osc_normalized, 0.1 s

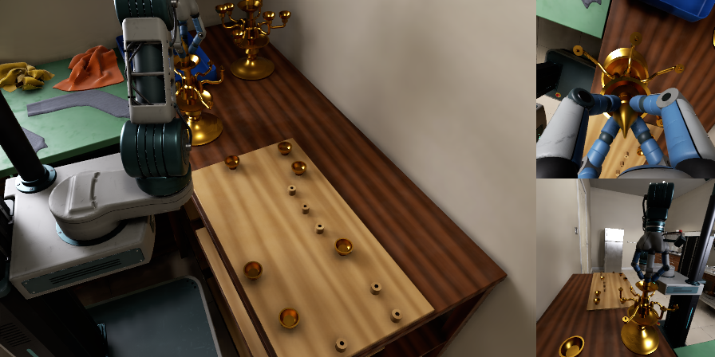R 363 403 286, 0 0 -100, 94 -35 0, 24, tips 0 -22 156, 21 0 156, 0 21 157, -22 0 156. Base. Camera 224 -656 853, 24 65 -72, 94 -35 -1

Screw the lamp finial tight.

[0.000, 0.000, 0.000, 0.008, -0.004, -0.094, 0.89, 0.000, 0.000, 0.000, 0.000, 0.000, 0.000, 0.000, 0.000, 0.000, 0.000, 0.000, 0.000, 0.000, 0.000, 0.000]
